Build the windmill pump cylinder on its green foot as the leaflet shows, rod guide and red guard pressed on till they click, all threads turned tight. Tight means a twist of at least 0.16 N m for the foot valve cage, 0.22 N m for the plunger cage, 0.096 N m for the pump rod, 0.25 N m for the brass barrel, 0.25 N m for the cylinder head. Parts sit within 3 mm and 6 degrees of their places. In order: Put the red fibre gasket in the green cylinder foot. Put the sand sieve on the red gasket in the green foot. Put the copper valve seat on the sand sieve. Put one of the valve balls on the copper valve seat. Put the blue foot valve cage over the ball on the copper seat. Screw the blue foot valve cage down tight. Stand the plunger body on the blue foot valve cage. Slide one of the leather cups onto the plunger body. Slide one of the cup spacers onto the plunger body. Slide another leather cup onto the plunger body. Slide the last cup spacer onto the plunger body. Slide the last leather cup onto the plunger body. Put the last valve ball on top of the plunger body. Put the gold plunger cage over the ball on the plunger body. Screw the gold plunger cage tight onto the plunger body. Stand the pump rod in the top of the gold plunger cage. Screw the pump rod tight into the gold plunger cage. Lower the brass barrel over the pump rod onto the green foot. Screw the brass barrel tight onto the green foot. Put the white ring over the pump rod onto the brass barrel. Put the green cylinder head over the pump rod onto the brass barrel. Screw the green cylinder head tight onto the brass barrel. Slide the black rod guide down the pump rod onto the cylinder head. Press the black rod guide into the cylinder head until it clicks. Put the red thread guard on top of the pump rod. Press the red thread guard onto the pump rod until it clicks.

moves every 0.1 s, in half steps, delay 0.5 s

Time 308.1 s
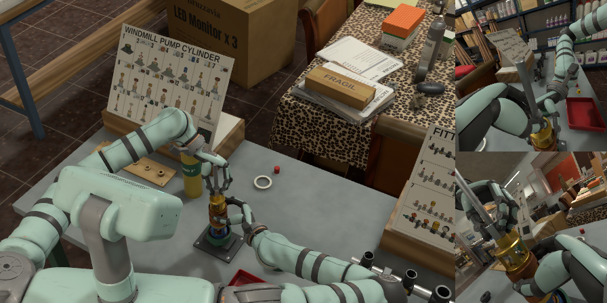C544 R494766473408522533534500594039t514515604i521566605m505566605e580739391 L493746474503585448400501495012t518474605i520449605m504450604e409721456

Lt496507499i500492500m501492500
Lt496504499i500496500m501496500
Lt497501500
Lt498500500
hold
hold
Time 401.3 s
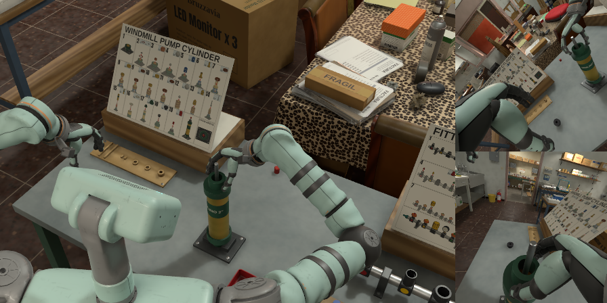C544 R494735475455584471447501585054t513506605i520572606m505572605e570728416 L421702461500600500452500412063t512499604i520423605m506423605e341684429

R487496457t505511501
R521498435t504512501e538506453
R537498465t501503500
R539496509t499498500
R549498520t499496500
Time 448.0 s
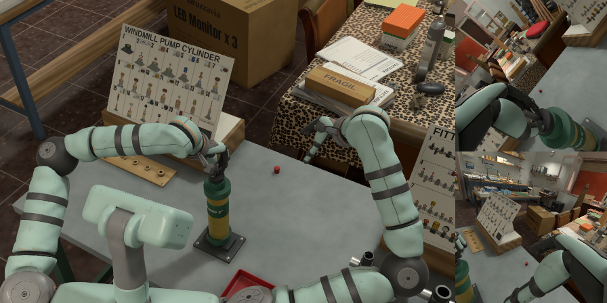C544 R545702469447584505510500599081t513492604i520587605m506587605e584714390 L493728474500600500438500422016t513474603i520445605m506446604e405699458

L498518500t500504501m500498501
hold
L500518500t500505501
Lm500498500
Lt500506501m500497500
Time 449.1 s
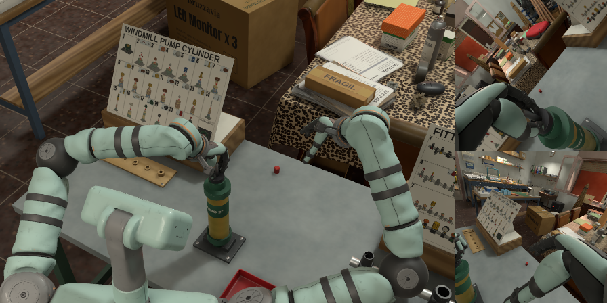C544 R545702469447584505510500599081t513492604i520587605m506587605e584715390 L493729474501600500438501421016t513474604i520446605m505445605e404700459

R486576575499500482500t500513500i500489500m500488500 L493444493500504500500t500495500m500503500e507488493
R488580579499500482500t500505500i500490500m500493500 L474456498500512500500t500494500i500503500
R488582581499500482500t500503500i500495500m500495500 L443464506500524500500t500496500i500502500m500502500
R486582581499502482500t500499500i500499500m500499500 L411472509500538500500
R486582581501502482500t500506499i500498499m500497499 L385480511500546500500
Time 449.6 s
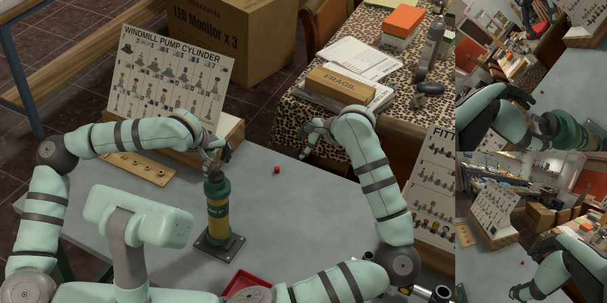C544 R545715482454589504510501600053t513507605i520572606m505572605e583719398 L493722474500600500438500422057t513497604i521428605m505427605e405698457

R488582579502500480500t500501500i500498500m500498500 L373490510500550500500
R490584577500500480500t500504500i500497500m500498500 L373500510500552500500
R490584577499502482500t500510498i499494499m500495499 L379512510498550502500
R490584577501502482500t499500500i500501500m500499500 L385526509498548502500e424566496
R490586577501500482500t500498500i500502500m500501500 L409538507500542502500
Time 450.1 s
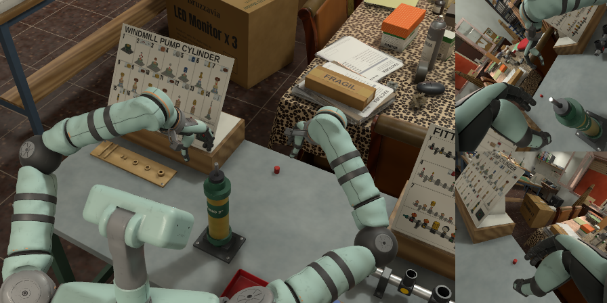C544 R543738505469595502510501600034t513515605i520562606m505562605e578729417 L478712475500600500421500438047t513490605i520431605m505431605e395698458

R490586575501500482500t500495501 L446544504498532502500
R490582569501502482500 L474534500498520502500
R493576558501502484500 L490514497
R495560540501500486500 L498502496500502502500
R499540518 L500498496
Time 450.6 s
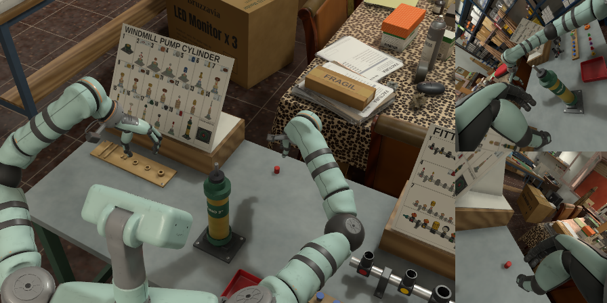C544 R541763527486599500510501600024t513522604i520559605m505558605e566740433 L446716479501600501402501480047t513490605i520431605m505431605e368714459

R500522504502500496500
hold
hold
hold
hold
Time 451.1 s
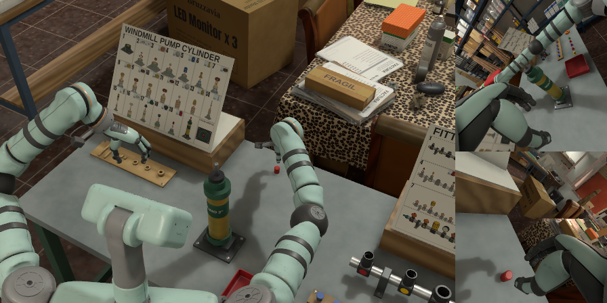C544 R539783543499600499509501600030t513518605i520561605m505561605e548746446 L440722479500600501400500493047t513490605i520431605m505431605e363721458

hold
L502498498
hold
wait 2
R498520494
R498544494
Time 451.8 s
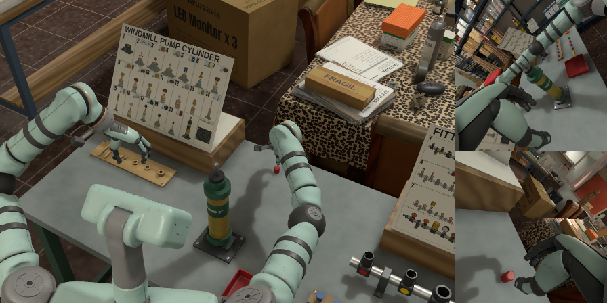C544 R539785544500600500510500600030t513518605i520561605m505561605e547748447 L440722479500600500400500493047t513490605i520431605m505431605e363721458

R498544496
R498536498
R500526496
R498516496
R498506496
hold
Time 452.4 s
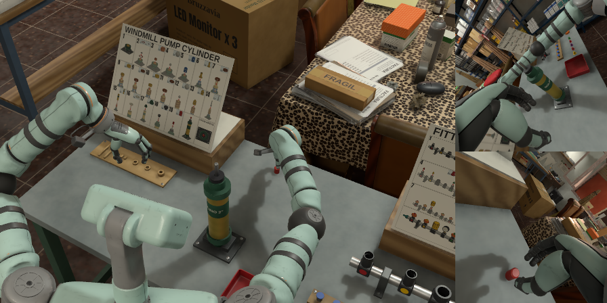C544 R539790543500600500510500600030t513518605i520561605m505561605e547750447 L441722479500600500400500493047t513490605i520431605m505431605e363721458

hold
hold
Rt500506500i500496500m500496500
hold
Ri500495500m500496500
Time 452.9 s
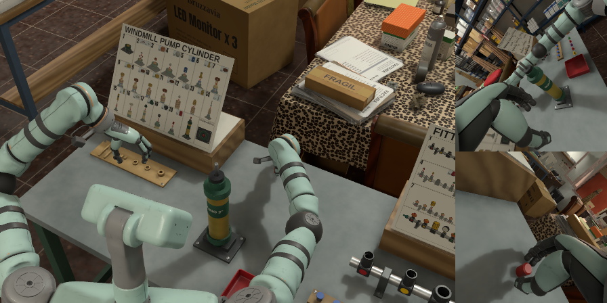C544 R539798544500600500509500600030t513518605i520561605m505561605e546754447 L441722479500600500400500493047t513490605i520431605m505431605e363721458

Rt500505500i500495500m500496500
Ri500495500m500496500
Rt500504500i500495500m500496500
Rt500505500i500495500m500495500
Rt500499500i500501500m500495500
Rm500495500
Rt500506498i499496499m500500499
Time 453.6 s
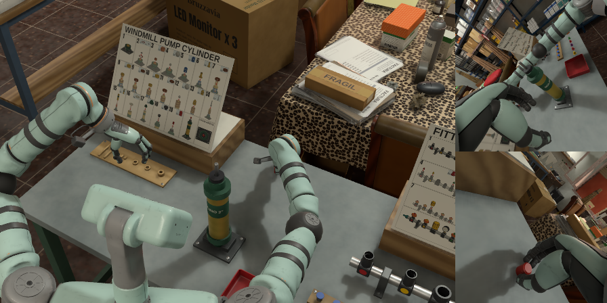C544 R539798544500600500510500600019t513524605i520555605m505556605e546754447 L441722479500600500400500493047t513490605i520431605m505431605e363721458

Rt501510497i500495499m500500499
Rt500506498
R498490496t501505499
R498480496i499495499
R496464494
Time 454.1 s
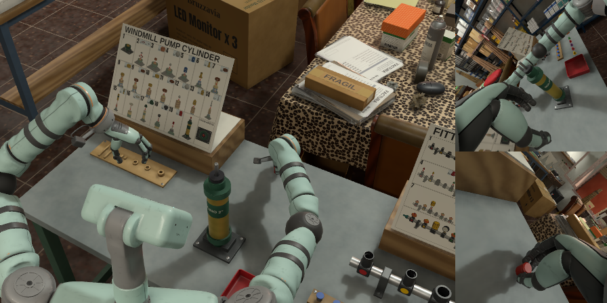C544 R539798544500600500510500600014t513525605i520553606m505550605e546754447 L441722479500600500400500493047t513490605i520431605m505431605e363721458

R495448490
R488428477t502505499
R477406460t502506499e533464487
R468396445i499494498m500499499e537458483
R459394437t502507498e533460483
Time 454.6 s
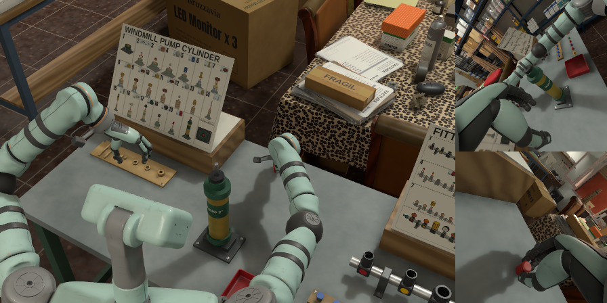C544 R539796544500600500510500600011t512528604i521552606m505550605e546753447 L441722479500600500400500493047t513490605i520431605m505431605e363721458

R455398430t502508498m500498500e527458486
R452402428i498494498m500498500
R450404424i498493498
R450406422
R448408420
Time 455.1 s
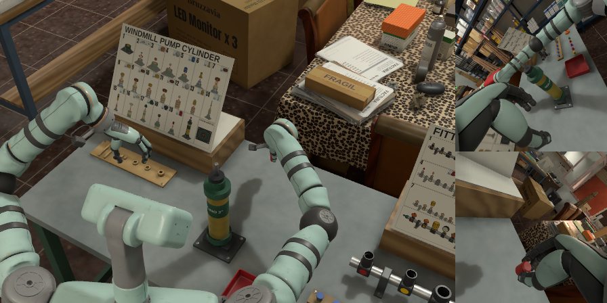C544 R534775536501600501510499600011t512528605i521552606m505550605e555745443 L441722479500600500400500493047t513490605i520431605m505431605e363721458

R446410417
R446414417
R446414417
R445416415
R443418413
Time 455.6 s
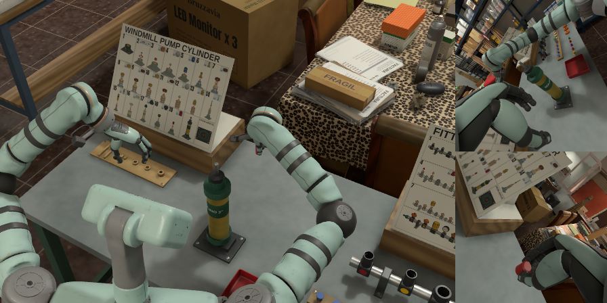C544 R521749516501600501510499600010t512528605i520552606m506549605e562732438 L441722479500600500400500493047t513490605i520431605m505431605e363721458

R443422413
R445430413
R454448428
R470470453
R484488475
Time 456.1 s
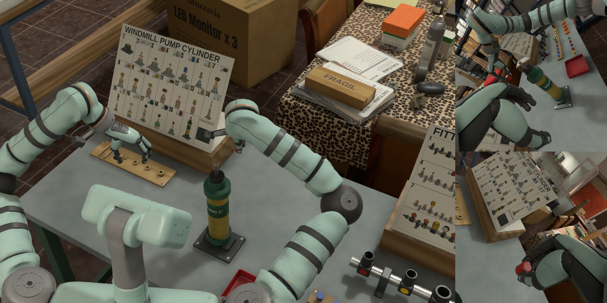C544 R506726494501600501510499600010t513528605i520552606m506549605e561713433 L441722479500600500400500493047t513490605i520431605m505431605e363721458

R495498490
R500506496
R500516496
R500514496
hold
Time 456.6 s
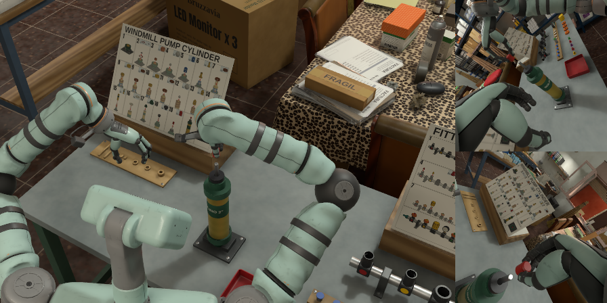C544 R493711475501600501510499600010t513528605i520552606m506549605e556696428 L441722479500600500400500493047t513490605i520431605m505431605e363721458

hold
R498498498
hold
hold
hold
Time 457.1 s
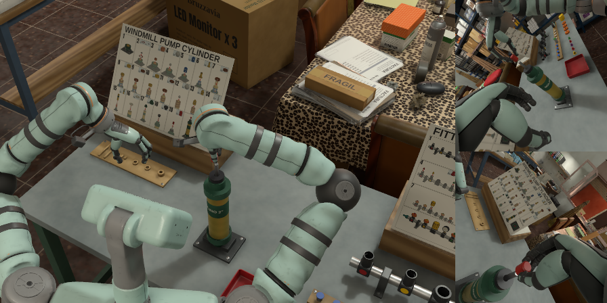C544 R493714473500600500510500600010t513528605i520552606m506549605e557697428 L441722479500600500400500493047t513490605i520431605m505431605e363721458

R502498498
hold
hold
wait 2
R504498496
R504504496t503508498m500499499
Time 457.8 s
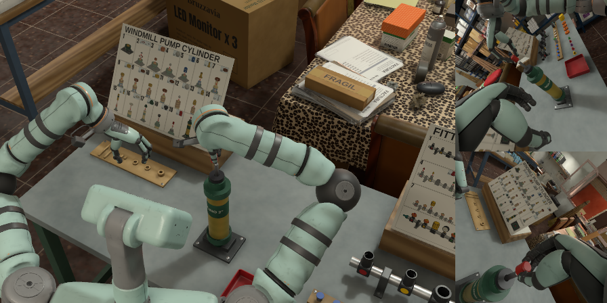C544 R492715473500600500510500600010t513528605i520552606m506549605e557697428 L441722479500600500400500493047t513490605i520431605m505431605e363721458

R502512496e501516510
R500514498
R498512498
R498510498
R500510496
R500508496
R500504498
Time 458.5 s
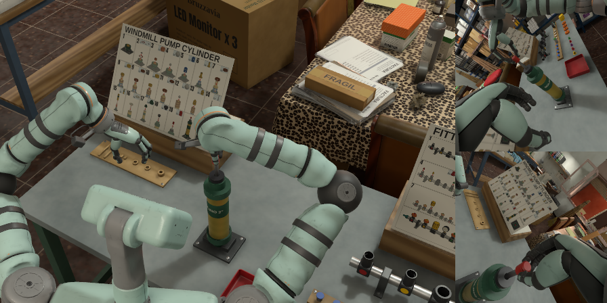C544 R493716473500600500510500600010t513528605i520552606m506549604e558699428 L441722479500600500400500493047t513490605i520431605m505431605e363721458

R498502498
hold
hold
hold
Rt501504499i499496499
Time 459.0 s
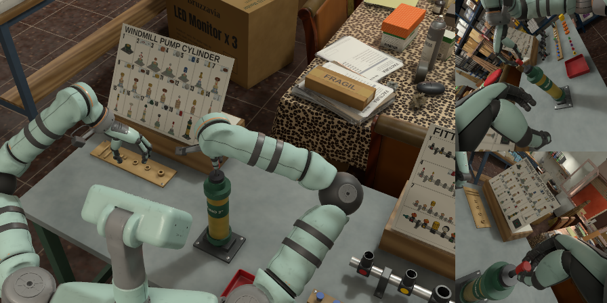C544 R493720473500600500510500600010t514528605i520552606m506549604e558701429 L441722479500600500400500493047t513490605i520431605m505431605e363721458

R500496498t500499500i500499500m500499500
Ri500501500m500501500
Rt500499500i500502500m500502500
Rt500498500i500503500m500503500
Rt500497500i500503500m500504500
Rt500496500i500503500m500504500
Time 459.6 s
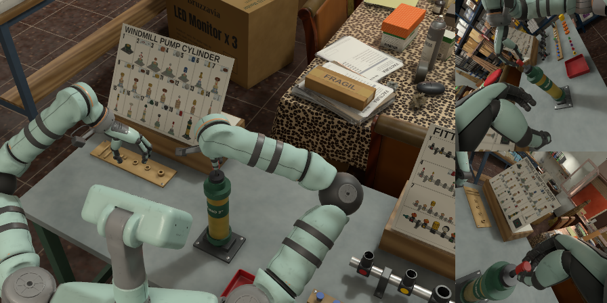C544 R493721473500600500510500600011t513527605i520553606m506549604e558701429 L441722479500600500400500493047t513490605i520431605m505431605e363721458

hold
Ri500500499m500502501
hold
R498492498t500501500m500501501
R498484498i500499500
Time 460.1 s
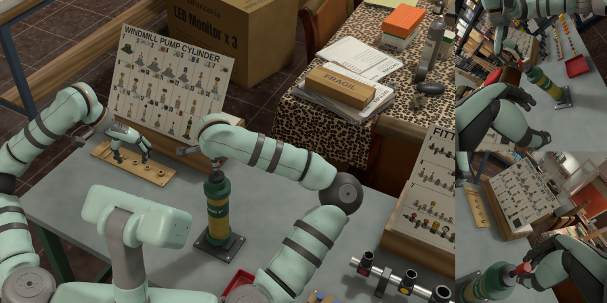C544 R493721473500600500510500600018t513524605i520556606m506553604e559701429 L441722479500600500400500493047t513490605i520431605m505431605e363721458

R498480498
R498480498
R498482500
hold
hold
hold
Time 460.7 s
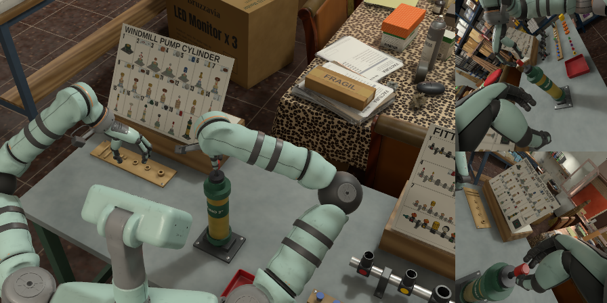C544 R493719474500600500510500600021t513523605i520556605m506556605e558700429 L441722479500600500400500493047t513490605i520431605m505431605e363721458

Rt500506500i500495500m500495500
hold
Rt500507500i500495500m500495500
Rt500506500i500495500m500495500
Rt499506500i500495500m500495500
Rt499506500i500494500m500495500
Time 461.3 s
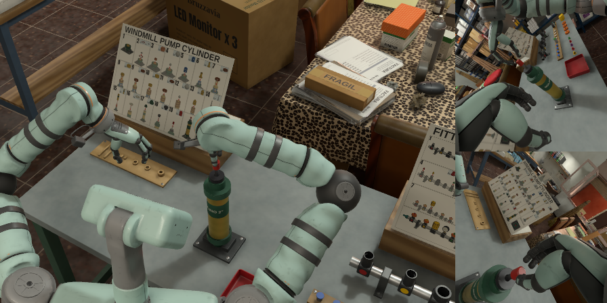C544 R493716474500600500510500600020t513523605i520556605m506555605e557699429 L441722479500600500400500493047t513490605i520431605m505431605e363721458

Rt500505500i500494500m500494500
Rt500504499i500498500m500498500
R500500496t501508497i499496498m499496498
R500504496t501509497i499496498m499496498
R500508498t501509497i499496498
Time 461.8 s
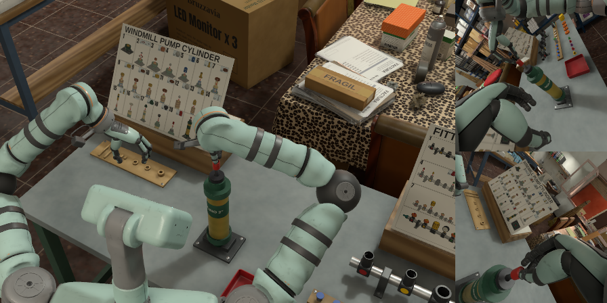C544 R493716474500600500510500600002t513533605i520548606m506547605e557699429 L441722479500600500400500493047t513490605i520431605m505431605e363721458

R500510498t501506498i499497499m500497499
R502514498t501507498i499496499
R502518500m500497499
R502518500
hold
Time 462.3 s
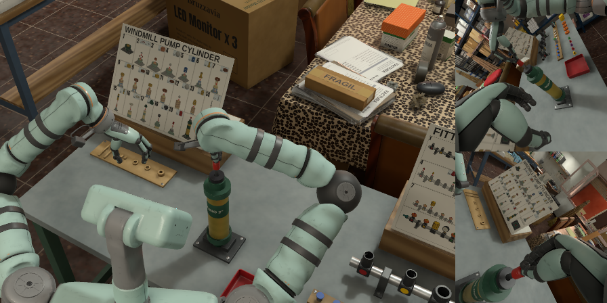C544 R493717474500600500510500600000t513538604i520544605m505543605e557699429 L441722479500600500400500493047t513490605i520431605m505431605e363721458

hold
R502508502i499497499
R502492500t500497501i500505501m500505501
R508468499500496500500t500479502i502519502m501516502
R521442494500488500500t500467500i501528500m500530500
R551428488502480500500t500472499i500522499e524506482
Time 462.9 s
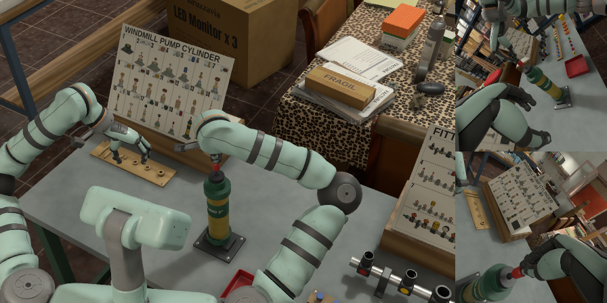C544 R493717473500600501510499600000t513538604i520544606m505543605e558700429 L440722479500600500400500493047t513490605i520431605m505431605e363721459

R581430486502476500500t500481498i498516498m500517498
R605446486500474500500m500507499
R613466487500474498500
R599488490500476498500
R573502492500482500500t500499500
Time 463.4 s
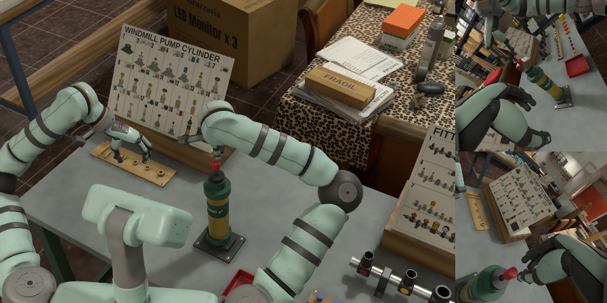C544 R495711474500600499505501600024t513522607i522560607m506558607e558698427 L441722480500600500400500493047t513490605i520431605m505431605e363721459

R541508495500490498500e519526489
R516510495498494498500
R502508498
hold
hold
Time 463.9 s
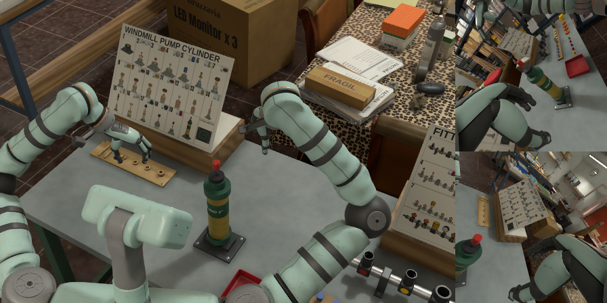C544 R522699471500600500481500598059t513504605i520575605m506575605e571704415 L441722479500600500400500493047t513490605i520431605m505431605e363721458

R498496496
hold
hold
hold
hold
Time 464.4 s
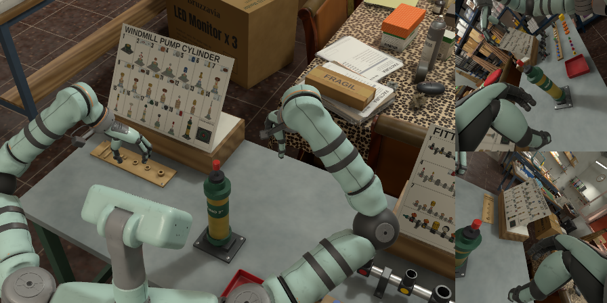C544 R528702470500600500475500597060t513503605i520575605m506575605e575708413 L441722479500600500400500493047t513490605i520431605m505431605e363721458

hold
hold
hold
hold
hold
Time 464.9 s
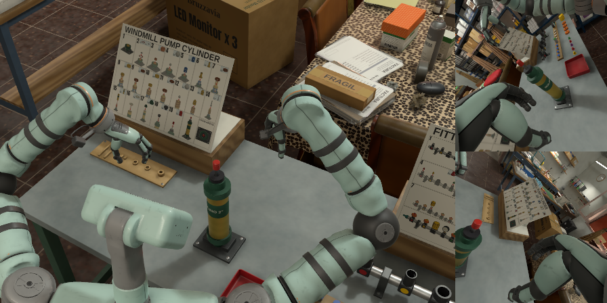C544 R528702470500600500475500597060t513503605i520575605m506575605e575708413 L441722479500600500400500493047t513490605i520431605m505431605e363721458

hold
hold
hold
hold
hold
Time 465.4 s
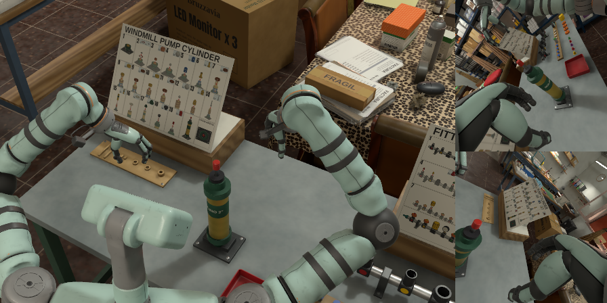C544 R528702470500600500475500597060t513503605i520575605m506575605e574708413 L441722479500600500400500493047t513490605i520431605m505431605e363721458

done
